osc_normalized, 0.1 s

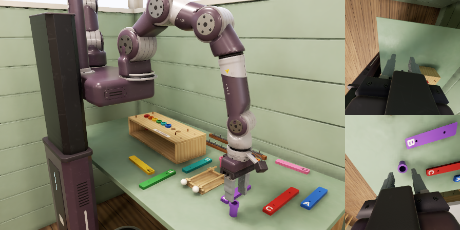R 155 -552 842, 1 0 -100, 100 -7 1, 48. L 140 444 1017, 0 0 -100, 100 -6 0, 37. Base. Camera -427 -946 1298, 62 73 -30, 76 -65 0

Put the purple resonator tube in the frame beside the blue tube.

[0.000, 0.000, 0.000, 0.000, 0.000, 0.000, -0.02, 0.000, 0.000, 0.000, 0.000, 0.000, 0.000, 0.20, 0.000, 0.000, 0.000]
